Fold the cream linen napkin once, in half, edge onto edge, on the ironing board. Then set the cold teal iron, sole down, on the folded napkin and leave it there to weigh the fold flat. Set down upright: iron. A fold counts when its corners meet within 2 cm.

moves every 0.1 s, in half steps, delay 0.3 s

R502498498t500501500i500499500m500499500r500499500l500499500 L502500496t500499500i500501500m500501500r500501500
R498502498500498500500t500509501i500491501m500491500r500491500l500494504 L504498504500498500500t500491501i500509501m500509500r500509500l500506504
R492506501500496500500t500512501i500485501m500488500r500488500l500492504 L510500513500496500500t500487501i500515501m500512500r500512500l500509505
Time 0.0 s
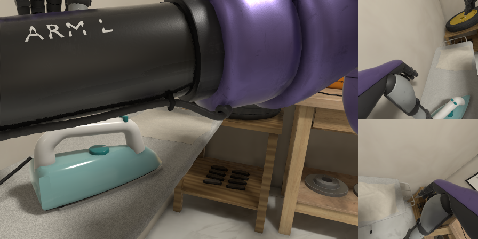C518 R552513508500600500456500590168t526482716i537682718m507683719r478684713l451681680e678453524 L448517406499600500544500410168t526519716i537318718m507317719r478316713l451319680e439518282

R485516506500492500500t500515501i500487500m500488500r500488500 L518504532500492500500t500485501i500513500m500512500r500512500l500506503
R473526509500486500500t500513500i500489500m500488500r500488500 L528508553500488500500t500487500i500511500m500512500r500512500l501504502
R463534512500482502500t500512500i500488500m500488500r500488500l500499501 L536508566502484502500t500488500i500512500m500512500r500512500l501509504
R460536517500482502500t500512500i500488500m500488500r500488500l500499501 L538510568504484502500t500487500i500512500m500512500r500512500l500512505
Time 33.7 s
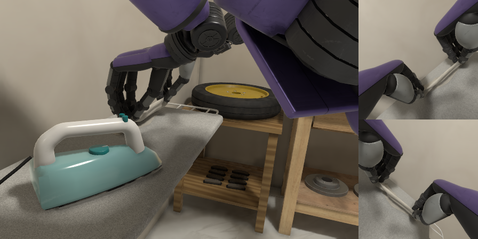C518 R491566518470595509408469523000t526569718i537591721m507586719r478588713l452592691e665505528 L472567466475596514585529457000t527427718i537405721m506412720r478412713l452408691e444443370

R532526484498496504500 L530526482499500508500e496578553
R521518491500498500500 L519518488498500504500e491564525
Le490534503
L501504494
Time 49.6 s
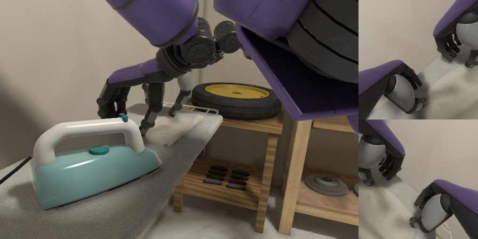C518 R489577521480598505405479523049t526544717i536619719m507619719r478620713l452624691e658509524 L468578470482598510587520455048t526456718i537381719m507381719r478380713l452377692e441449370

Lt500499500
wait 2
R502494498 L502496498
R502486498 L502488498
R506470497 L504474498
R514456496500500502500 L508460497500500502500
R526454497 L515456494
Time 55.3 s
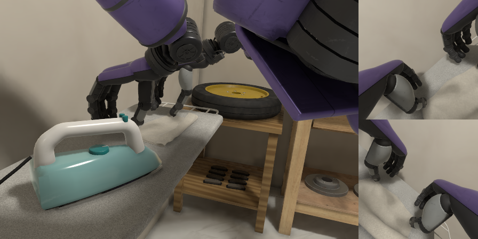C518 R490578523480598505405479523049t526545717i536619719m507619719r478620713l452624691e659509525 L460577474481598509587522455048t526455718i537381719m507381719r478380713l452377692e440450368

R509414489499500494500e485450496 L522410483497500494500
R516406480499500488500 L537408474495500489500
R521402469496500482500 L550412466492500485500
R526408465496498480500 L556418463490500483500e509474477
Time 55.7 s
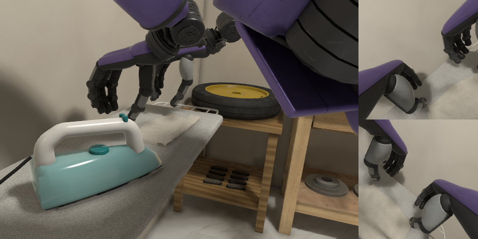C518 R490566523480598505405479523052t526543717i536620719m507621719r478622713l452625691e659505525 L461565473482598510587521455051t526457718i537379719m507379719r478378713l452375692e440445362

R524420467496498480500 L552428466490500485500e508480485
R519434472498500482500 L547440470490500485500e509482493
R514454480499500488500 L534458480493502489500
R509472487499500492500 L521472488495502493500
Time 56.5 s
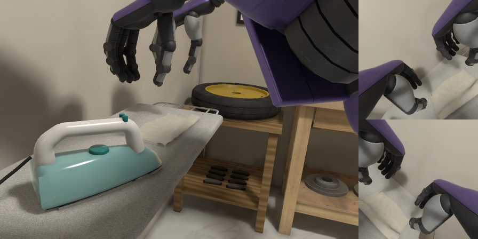C518 R499538514499600501403499524055t526542717i536621719m507622719r478623713l452627691e653480521 L479538462499600502589502454054t526458718i537378719m507378719r478377713l452374692e443433345

R507496505 L499496488498502498500
R514492513 L493492477498506496500
R527488525 L485488459498510496500
R538484536e526508515 L481484442495516495500
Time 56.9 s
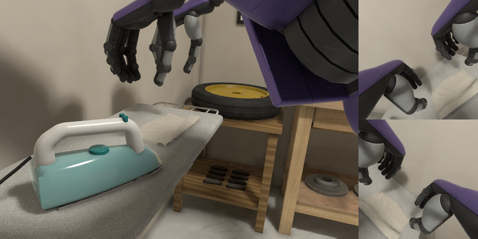C518 R499538514500600500403500523055t526542717i536621719m507622719r478623713l452627691e652480521 L479538462500600501589501454054t526458718i537378719m507378719r478377713l452374692e444433345

R550480549e534508518 L477480426493520491500
R557474558e539512520 L472480415491522491500
R557474560 L470482413491522491500
R558478562498500498500 L470486413491520491500e483588421
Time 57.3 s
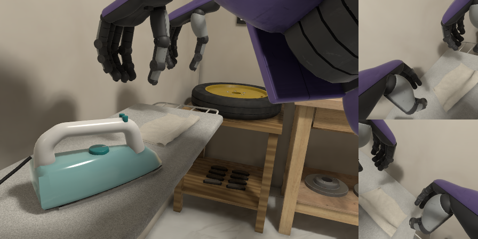C518 R505536521499600501403499523055t526542717i536621719m507622719r478623713l452627691e658479524 L476536451503600497583496445054t526458718i537378719m507378719r478377713l452374692e440439332

R560478561 L470490413489520491500e488590433
R560476563 L469494411487520493500
R562476563 L471496409487520493500
R562474563 L471500407487518493500
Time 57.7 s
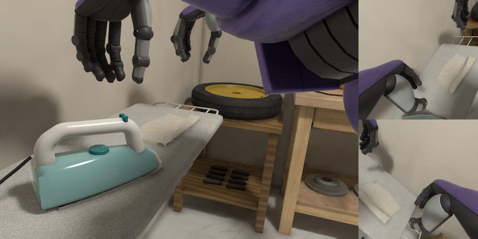C518 R518530534499600501403499523055t526542717i536621719m507622719r478623713l452627691e670480529 L470532432509599492572488432054t526458718i537378719m507378719r478377713l452374692e434461305

R555476558 L472504413487518493500
R546482549 L475504422487516493500
R534488536e504496500 L481502442487512495500e496494502
R525492521 L488500463490508497500
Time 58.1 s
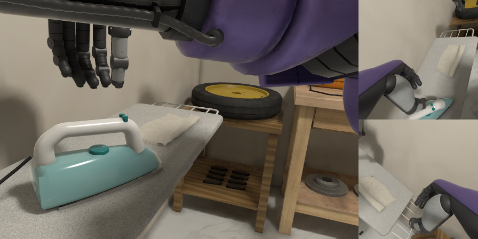C518 R531525549499600500403499523055t526542717i536621719m507622719r478623713l452627691e682480532 L463532412513598485560481422054t526458718i537378719m507378719r478377713l452374692e435490287

R513492509 L493498477
R504496502e480510500 L499498488494502501500e488470521
Re475508497
hold
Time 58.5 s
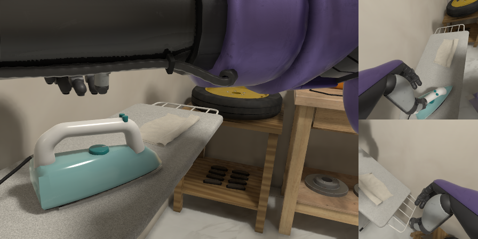C518 R537523556499600500403499523055t526542717i536622719m507622719r478623713l452627691e688479533 L460533402515597481553476419054t526458718i537378719m507378719r478377713l452374692e438505280

hold
L503504494
L503514494500498502500
L505528489498496502500
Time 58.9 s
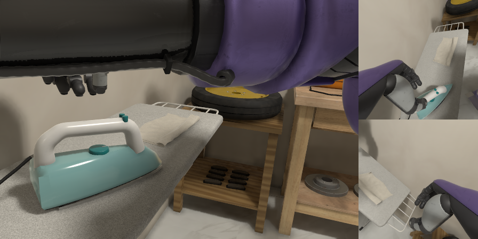C518 R538523556500600500403500523055t526542717i536621719m507622719r478623713l452627691e688478533 L460533401515596478552474419054t526458718i537378719m507378719r478377713l452374692e437505281

L510542483498496502500
L512552480500496500500
L510554483500498500500
L510552485
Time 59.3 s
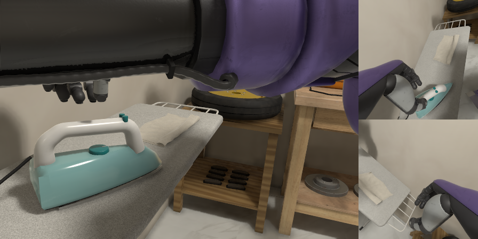C518 R538523556500600500403500523055t526542717i536621719m507622719r478623713l452627691e688478533 L460536400514596478554474420054t526458718i537378719m507378719r478377713l452374692e438507280

L511550487
L509540487
L505528489
L503514494
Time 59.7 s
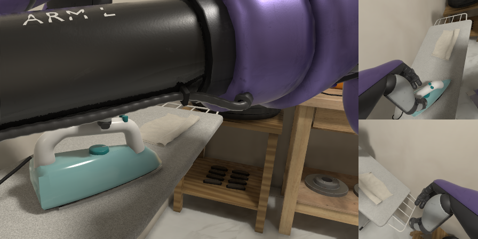C518 R538523556500600500403500523055t526542717i536621719m507622719r478623713l452627691e688478533 L462550396514596478555474421054t526458718i537378719m507378719r478377713l452374692e441518276

hold
hold
hold
L502498496
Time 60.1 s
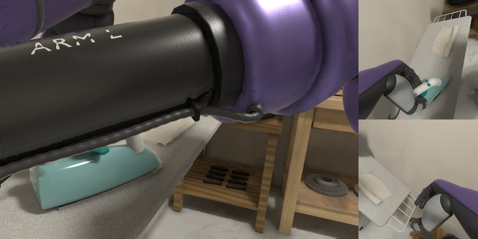C518 R538523556500600500403500523055t526542717i536621719m507622719r478623713l452627691e688478533 L463556395514596478555474421054t526458718i537378719m507378719r478377713l452374692e444524274

hold
Lt500494500i500503500m500505500r500505500l500505500
hold
Lt500495500i500503500m500505500r500505500l500505500
Lt500496500i500503500m500505500r500505500l500505500
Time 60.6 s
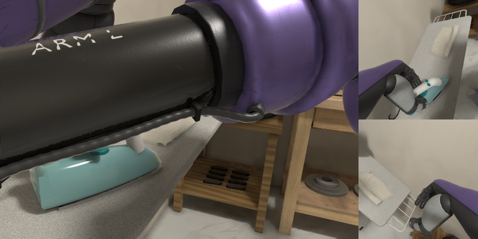C518 R538523556500600500403500523055t526542717i536621719m507622719r478623713l452627691e688478533 L463556395514596478555474421054t526458718i537378719m507378719r478377713l452374692e444524274

Lt500496500i500503500m500505500r500505500l500505500
Lt500496500i500503500m500505500r500505500l500506499
Lt500496500i500503500m500505500r500505500l500506499
Lt500496500i500503500m500505500r500505500l500505500
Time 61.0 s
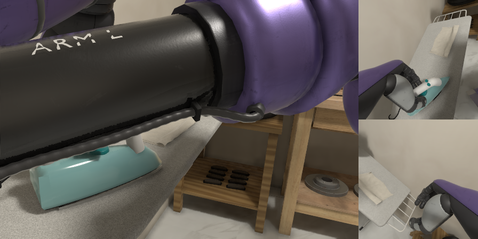C518 R538523556500600500403500523055t526542717i536621719m507622719r478623713l452627691e688478533 L463556395514596478555474421042t526451718i537382719m507385719r478384713l452381692e444524274

Lt500496500i500503500m500505500r500505500l500504500
Lt500496500i500503500m500505500r500505500l500505500
Lt500496500i500503500m500505500r500505500l500505500
Lt500496500i500503500m500505500r500500499l500505500
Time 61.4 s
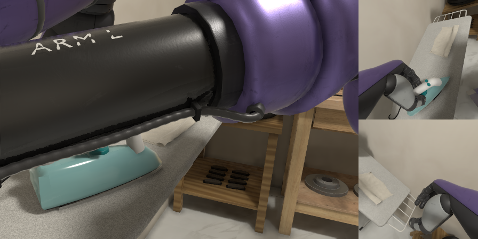C518 R538523556500600500403500523055t526542717i536621719m507622719r478623713l452627691e688478533 L463556395514596478555474421031t527446718i537386719m507392719r478391713l452388691e444524274

Lt500496500i500503500m500505500r500499499l500505500
Lt499496500i500503501m500499500l500499500
Lt499501500i500503501
Li500505500m500499499
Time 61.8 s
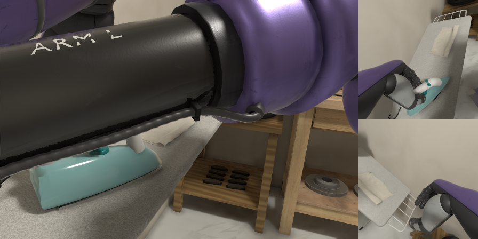C518 R537523556500600500403500523055t526542717i536621719m507622719r478623713l452627691e688478533 L463556395514596478555474421021t527441718i537390719m507397719r478394713l451394691e444524274

Li500507500
Li500506500
Lt500498500i500501500
Lt501488497i500505497m500503499l500501500
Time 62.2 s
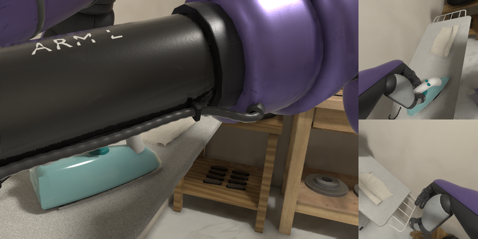C518 R538523556500600500403500523055t526542717i536621719m507622719r478623713l452627691e688478533 L463556395514596477555474421019t526441718i537393720m507396720r478393712l451393691e444524274

Lt502479494i499511496m500505498r501502500
Lt503474491i499514495m500507497r501503499l501502500
hold
Li499514495m500507497r500503499l501503499
Lt502477492
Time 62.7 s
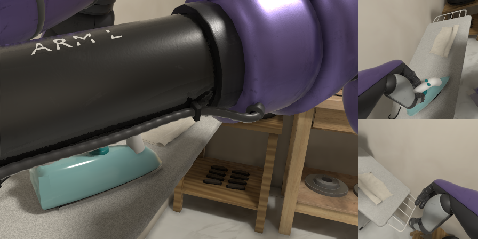C518 R538523556500600500403500523055t526542717i536621719m507622719r478623713l452627691e688478533 L463556395514596477555473421013t526437717i537398719m507398719r478393713l451393691e444524274

hold
Lm501506498l500501500
hold
hold
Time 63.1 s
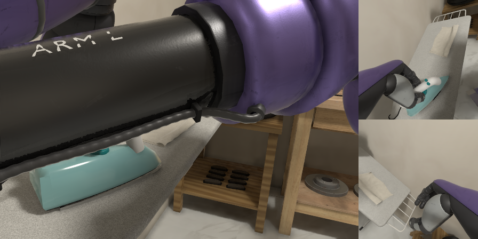C518 R538523556500600500403500523055t526542717i536621719m507622719r478623713l452627691e688478533 L463556395514596477555474421011t527436717i536398719m507399718r478395712l452394691e444524273

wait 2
L500486500
L500474500
L500452502
L505432505
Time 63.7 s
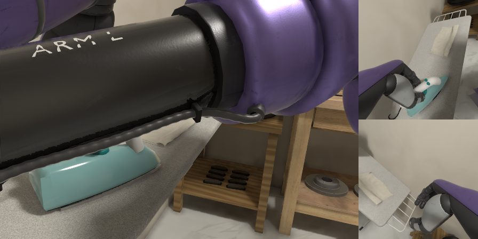C518 R538523556500600500403500523055t526542717i536621719m507622719r478623713l452627691e688478533 L463556395514596477555473421011t527436717i536398719m507399719r478395712l451395691e444524273

L509420523
L515426545500498500500t500478493i500516495l501502500
L520450564500494500500
L525474574500492500500
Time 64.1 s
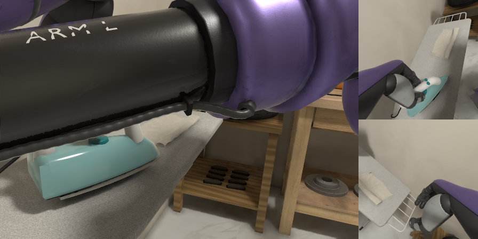C518 R537523556500600500403500523055t526542717i536621719m507622719r478623713l452627691e688478533 L463549395514596478555474421011t527435716i536397719m507399719r478395712l451395691e442520276

L525486578502492500500
L525490580506492501500t502477492i499515495
L526490582508492501500
L528490583508492501500
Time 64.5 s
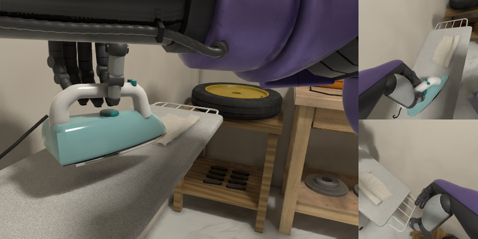C518 R537523556500600500403500523055t526542717i536621719m507622719r478623713l452627691e688478533 L467539408515596476558472424011t527435717i537397720m507399719r478395712l452395691e435492287

L528490587508492501500
L529488593508490501500
L531486597508490501500
L532486599508490501500e521428624
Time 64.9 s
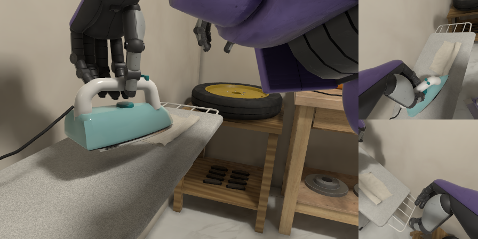C518 R537523556500600500403500523055t526542717i536621719m507622719r478623713l452627691e688478533 L472540424516596476561471427011t528435717i537397720m507399719r478395712l452395691e434464303

L532488599508490501500
L530490599508490501500
L532490599508492501500
L531492593508492501500
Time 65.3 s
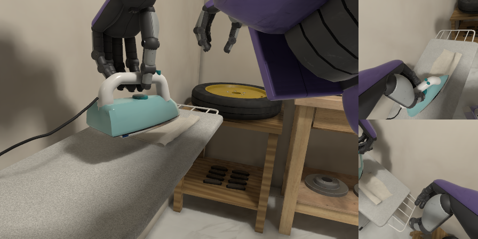C518 R537523556500600500403500523055t526542717i536621719m507622719r478623713l452627691e688479533 L478539445518596476566471431011t528435717i537397720m507399719r478395712l452395691e438443327

L528498585508490501500e525488608
L520514566e514506589
L513532543508496501500
L506542517
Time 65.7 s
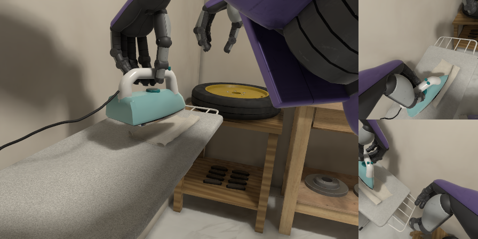C518 R537523556500600500403500523055t526542717i536621719m507622719r478623713l452627691e688479533 L485540470519596478571471436011t528435717i537397720m507399719r478395712l452395691e445432351

L502540502
L500526498
L502514498
L502506498
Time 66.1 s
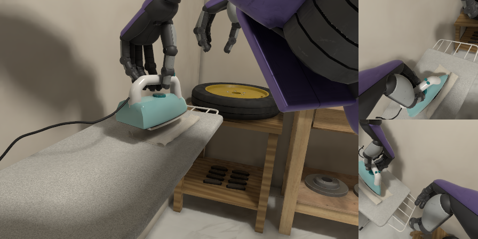C518 R537523556500600500403500523055t526542717i536621719m507622719r478623713l452627691e688479533 L488548481519596479573472438011t528435717i537397720m507399719r478395712l452396691e448432364

L502506498
L500506498
L500504498
hold
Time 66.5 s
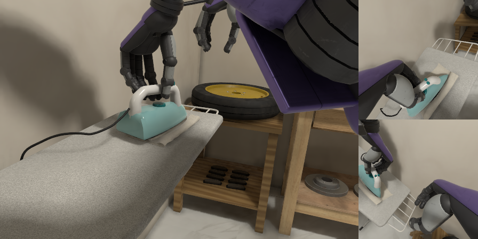C518 R537523556500600500403500523055t526542717i536621719m507622719r478623713l452627691e688478533 L488554481519596481573473437011t528435717i537397720m507399719r478395712l452396691e447434365

hold
hold
hold
hold
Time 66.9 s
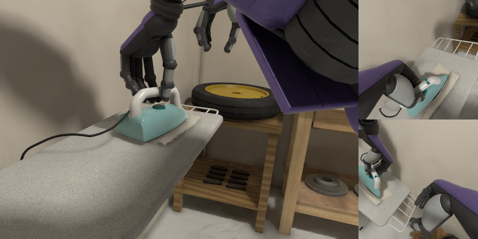C518 R538523556500600500403500523055t526542717i536621719m507622719r478623713l452627691e688478533 L488556481519596482573474437011t528435717i537397720m507399719r478395712l452396691e447434365

hold
hold
hold
hold
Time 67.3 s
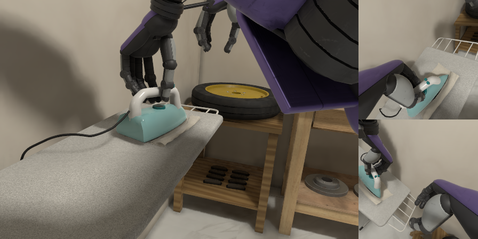C518 R538523556500600500403500523055t526542717i536621719m507622719r478623713l452627691e688479533 L488556481519597482573474437010t528435717i537397720m507399719r478395712l452396691e447434365

hold
hold
hold
hold
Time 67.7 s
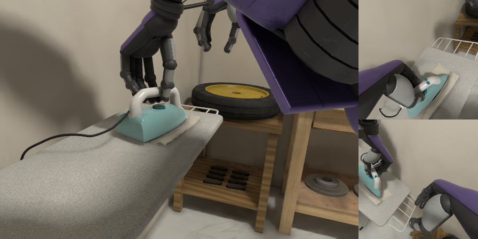C518 R538523556500600500403500523055t526542717i536621719m507622719r478623713l452627691e688478533 L488556481519596482573474437010t528435716i537398720m507399719r478395712l452396691e447434365

hold
hold
L500492498500500500500
hold
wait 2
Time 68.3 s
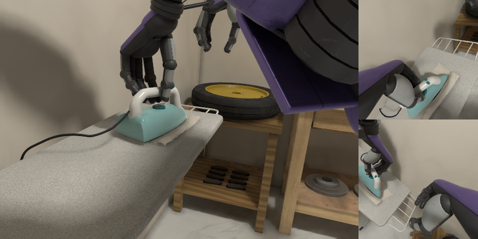C518 R538523556500600500403500523055t526542717i536621719m507622719r478623713l452627691e688478533 L488556481519596482573474437010t528435716i537398720m507399719r478395712l452396691e447434365

L502490498
hold
hold
hold
hold
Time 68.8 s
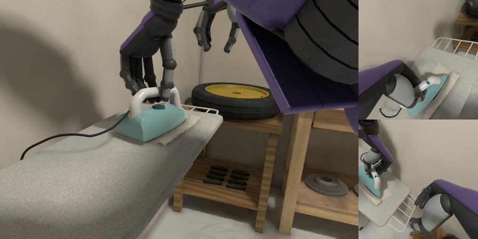C518 R537523556500600500403500523055t526542717i536621719m507622719r478623713l452627691e688478533 L488556481519596481573474437010t528435716i537397720m507399719r478395712l452396691e447434365

L502498498t500489497i499508498m500503499r500501500l500501500
Lt501500500i500501500m500501500r500501500l500500501
Lt500502500i500498500m500498500r500498500l500498500
Lt500502500i500497500m500497500r500497500l500497500
Lt500503500i500496500m500496500r500495500l500497499
Lt499508500i500493500m500492500r500492500l500490500
Lt499513500i500490499m500488500r500489500l500487500
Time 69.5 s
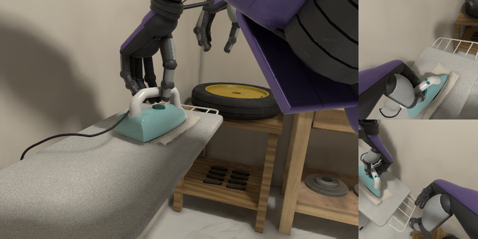C518 R538523556500600500403500523055t526542717i536621719m507622719r478623713l452627691e688478533 L488556481519596482573474437013t528436717i537396720m507399719r478395712l452395692e447434365

Lr500494500
Lt499506501
hold
Lt500501500
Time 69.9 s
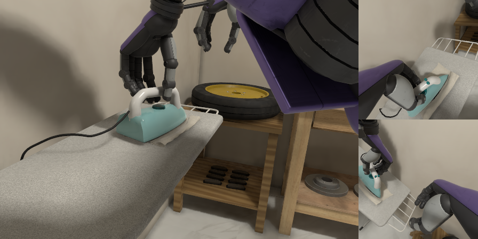C518 R538523556500600500403500523055t526542717i536621719m507622719r478623713l452627691e688478533 L488556481519597482573474437031t527445717i537388720m507389719r478385712l452384691e447434365

hold
Lt500501500
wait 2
L500492500t500509500i500491500m500491500r500491501l500490500
L496480502t500517500i500483500m500482500r500484501l500482500
L493456507t500516500i500484500m500483500r500484500l500484500
L489432509m500491500r500490500
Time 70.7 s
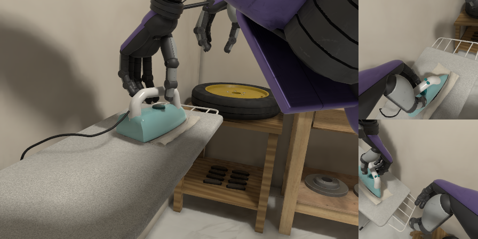C518 R538523556500600500403500523055t526542717i536621719m507622719r478623713l452627691e688478533 L488556481519596482573474437043t526453718i537384719m507384719r478383712l452380691e447434365

L485410506t500504500e508488503
L486400498500500500500r500499500l500499500e505488495
L489404475
L494412452
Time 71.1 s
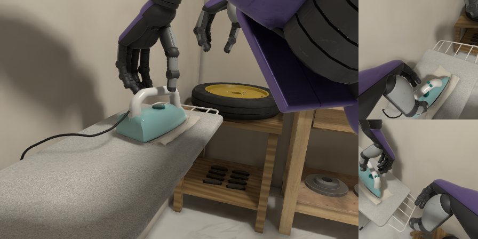C518 R537523556500600500403500523055t526542717i536621719m507622719r478623713l452627691e688478533 L486547483519596482573474437078t526470718i537366719m507365719r478365713l452361691e448432363

L501424441
L504440445
L501460460
L501476476e497506512
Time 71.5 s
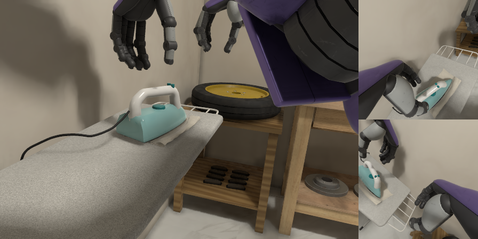C518 R538523556500600500403500523055t526542717i536621719m507622719r478623713l452627691e688478533 L484529480519597483573474437080t526471718i537365719m507365719r478364713l452361691e448427353

L501490488e499508528
L499498494496500498500e502504534
hold
L502498498
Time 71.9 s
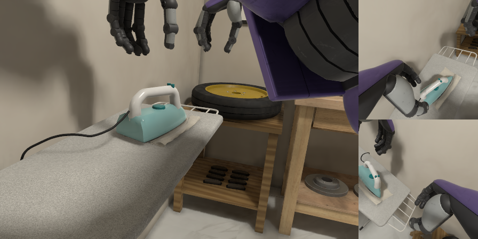C518 R538523556500600500403500523055t526542717i536621719m507622719r478623713l452627691e688478533 L484517470519597484574475437080t526471718i537365719m507365719r478364713l452361691e448426343

hold
hold
hold
hold
